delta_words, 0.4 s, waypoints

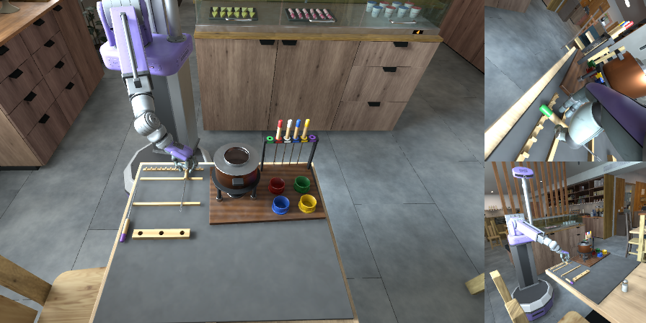R -200 793 715, 1 98 -20, 100 -1 1, 23, tips 15 28 122, 24 66 123, 6 67 123, -9 32 78, -18 32 70. Base. Camera 841, 2 72 69, 100 -3 0

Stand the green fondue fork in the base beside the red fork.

R right 1 down 16 close 1t500500500m500500501r500500499l500501500 B500500500
